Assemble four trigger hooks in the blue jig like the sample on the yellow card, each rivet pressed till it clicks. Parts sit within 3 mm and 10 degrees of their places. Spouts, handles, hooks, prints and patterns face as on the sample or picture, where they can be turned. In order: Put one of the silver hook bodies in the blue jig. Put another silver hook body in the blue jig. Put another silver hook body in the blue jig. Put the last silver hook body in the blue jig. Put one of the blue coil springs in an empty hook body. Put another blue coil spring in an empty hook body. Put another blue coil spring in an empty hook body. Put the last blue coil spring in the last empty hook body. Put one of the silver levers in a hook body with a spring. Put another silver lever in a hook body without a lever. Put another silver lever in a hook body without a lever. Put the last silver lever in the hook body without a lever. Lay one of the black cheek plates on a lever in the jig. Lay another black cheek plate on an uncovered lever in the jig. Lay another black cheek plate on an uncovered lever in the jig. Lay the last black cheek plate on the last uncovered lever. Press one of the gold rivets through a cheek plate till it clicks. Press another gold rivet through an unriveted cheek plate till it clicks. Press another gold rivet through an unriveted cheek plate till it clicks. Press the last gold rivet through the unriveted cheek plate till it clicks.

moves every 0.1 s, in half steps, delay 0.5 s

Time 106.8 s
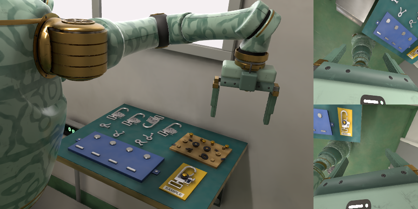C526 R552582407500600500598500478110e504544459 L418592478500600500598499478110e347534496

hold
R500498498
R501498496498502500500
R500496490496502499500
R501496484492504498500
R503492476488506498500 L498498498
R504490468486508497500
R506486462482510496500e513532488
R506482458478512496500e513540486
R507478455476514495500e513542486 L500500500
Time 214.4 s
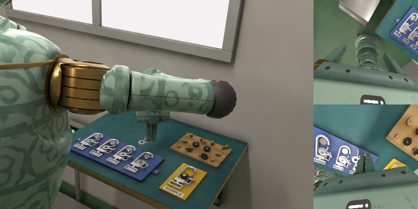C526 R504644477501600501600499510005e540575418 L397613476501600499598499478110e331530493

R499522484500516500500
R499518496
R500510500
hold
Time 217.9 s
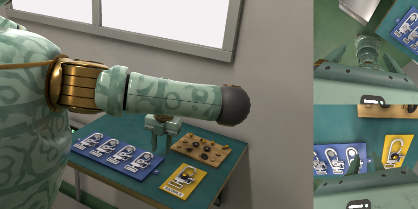C526 R514646466501600500595499469037e543572403 L397613476501600500598499478110e331530493

R569506551502464500500
R558510545502470498500
R541514531500478498500
R523516517500488498500
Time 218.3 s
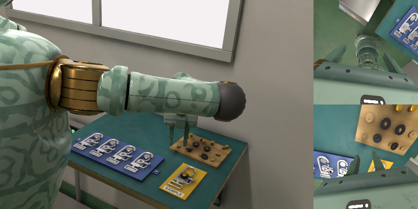C526 R529646478501600500600499497037e542572410 L397613476501600500598499478110e331530493

R509516506
R500514502500498498500
hold
hold
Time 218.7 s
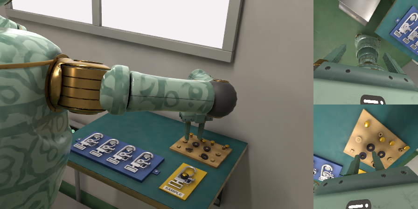C526 R543647489500600500597500522037e540575419 L397613476501600500598499478110e331530493

R500498498
hold
hold
R500510500
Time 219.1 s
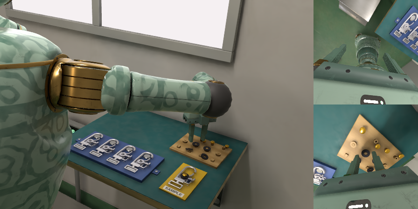C526 R546650492501600499596500528037e539577422 L397613476501600500598499478110e331530493

R500518500
R498518498
R498510500
R500504500
hold
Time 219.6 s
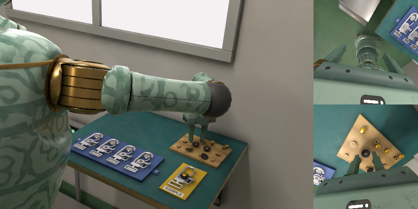C526 R546650492501600499596499528037e539577422 L397613476501600500598499478110e331530493

hold
R498500498502500500485
hold
R500498500500500500500
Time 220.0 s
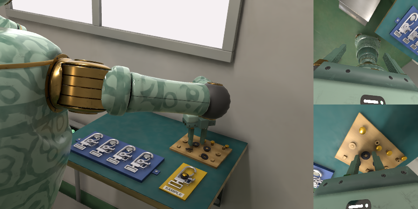C526 R546654492501600499596499528037e538579423 L397613476501600499598499478110e331530493

R500498500
hold
hold
R500482498
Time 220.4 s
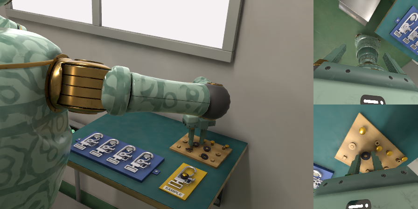C526 R546654492501600500596499528025e538579423 L397613476501600499598499478110e331530493

R498466500
R484462499
R465470499
R439480498
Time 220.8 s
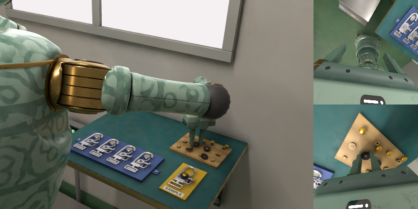C526 R546654492501600500596499528025e538579423 L397613476501600499598499478110e331530493

R414486499
R396492497
R390496498
R390500498
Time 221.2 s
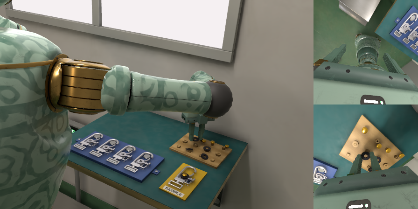C526 R544648492501600500596499528025e539577422 L397613476501600499598499478110e331530493

R390500498e489500532
R391500496
R390498498
R392500498
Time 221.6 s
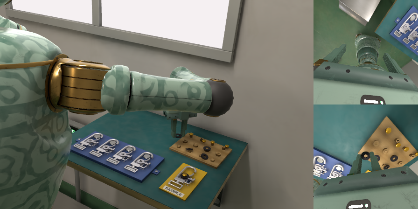C526 R526646491502600500596498528025e539576421 L397613476501600499598499478110e331530493

R392500498
R393500496
R391498496
R390498498
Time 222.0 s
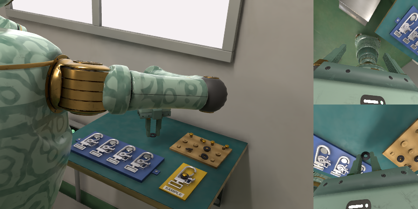C526 R502646491502600500596498528025e537576428 L397613476501600499598499478110e331530493

R392500498
R396504497
R405510497
R427516497
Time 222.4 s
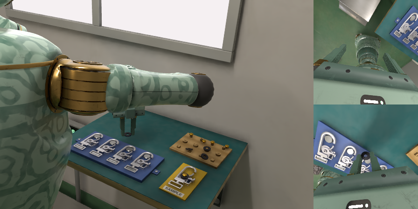C526 R480646490501600500596498528025e531578439 L397613476500600500598499478110e331530493

R451522498
R478522499
R494518499
R500510498
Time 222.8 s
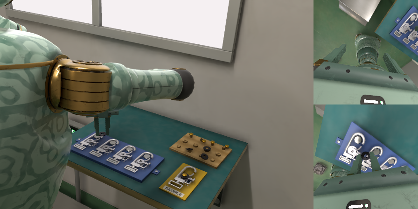C526 R457647490502600501596498528025e520580452 L397613476500600500598499478110e331530493

hold
hold
hold
R500500500
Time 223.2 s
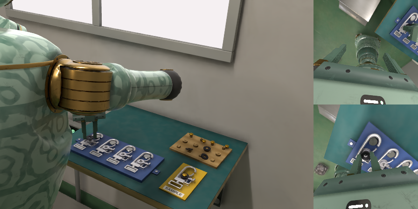C526 R448651490501600501596499528025e511583458 L397613476501600500598499478110e331530493

R500502500
R500504500500502500500
R500506500
R500506498
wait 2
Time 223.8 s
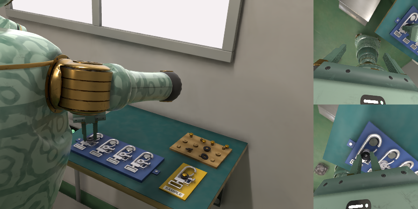C526 R449652490501600501596499528025e511584457 L397613476501600499598499478110e331530493

hold
R498500500500500500510
R498500500500500500507
hold
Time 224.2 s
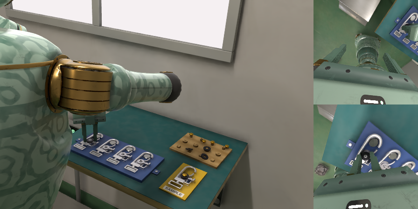C526 R449653490501600501596499527025e511585457 L397613476501600499598499478110e331530493

hold
R500492498
R500480500
R508470500
R521470498
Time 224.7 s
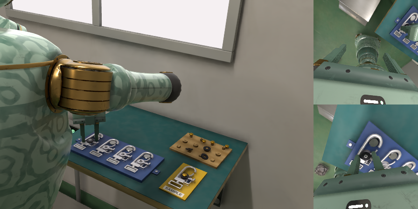C526 R448654490501600501596499527032e511585457 L397613476501600499598499478110e331530493

R546476495500500500504
R574482497
R595488495
R604494493
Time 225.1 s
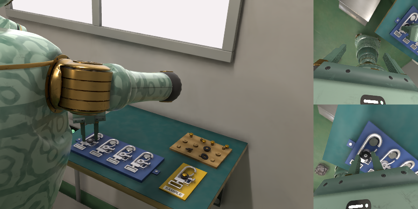C526 R449652490501600501596499527032e511584457 L397613476501600499598499478110e331530493

R606498493
R607500495
R607500495
R606500493
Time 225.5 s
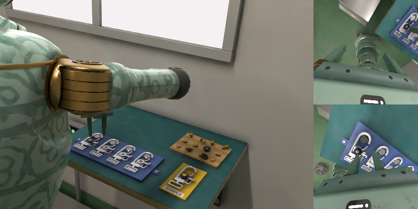C526 R458647489501600501596499528036e519580453 L396613476501600499598499478110e331530493

R606500493
R605498495
R605498495
R605500495
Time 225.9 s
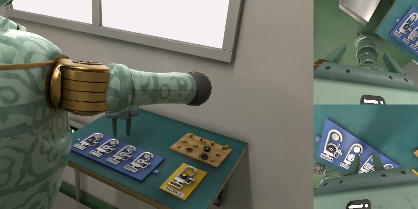C526 R480646488501600500596499528036e531578439 L397613476501600499598499478110e331530493

R605500495
R606498493
R606498493
R606498493
